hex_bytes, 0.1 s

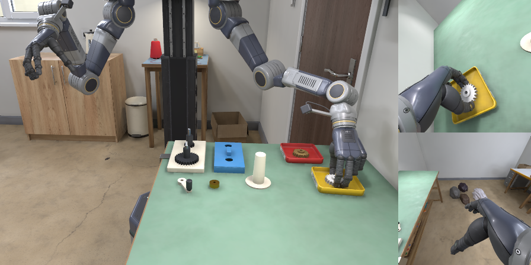R -419 179 903, 47 83 -31, -47 -7 -88, 96, tips 15 -12 123, 21 106 124, 4 106 125, -13 107 122, -28 104 102. L 381 439 736, 0 100 -1, 10 1 100, 43, tips 15 -12 125, 24 -71 126, 6 -71 126, -10 -41 66, -22 -39 59. Base. Camera 459, 0 38 92, 100 -1 0

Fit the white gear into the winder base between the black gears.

800800800800800800000800800800800800800800800800800800800800800800800800800800800800B7780C7A27F18018267F580082B7E78008007E680A7F37E6800800800
